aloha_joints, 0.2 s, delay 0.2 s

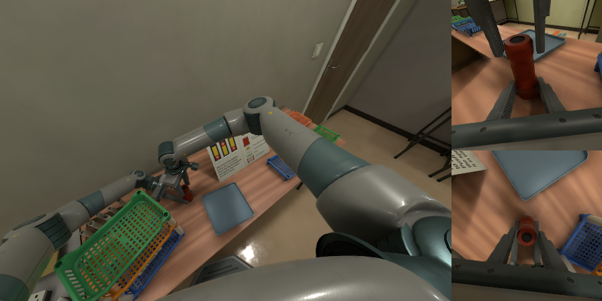R joints 80 3 -109 92 -101 72 -148, 512 88 112, 0 0 -100, -87 49 0, 50. L joints 46 33 -80 65 -50 67 -110, 513 90 19, -35 -81 -47, -92 39 0, 48. Torso joints 834. Base. Camera 133 -18 777, 64 -17 -75, -25 -97 0
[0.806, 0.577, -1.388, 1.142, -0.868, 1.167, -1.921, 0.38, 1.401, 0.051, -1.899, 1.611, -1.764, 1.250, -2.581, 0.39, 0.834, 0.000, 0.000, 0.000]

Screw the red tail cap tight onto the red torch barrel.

[0.805, 0.577, -1.387, 1.140, -0.867, 1.169, -1.923, 0.30, 1.400, 0.055, -1.897, 1.616, -1.768, 1.245, -2.579, 0.04, 0.834, 0.000, 0.000, 0.000]
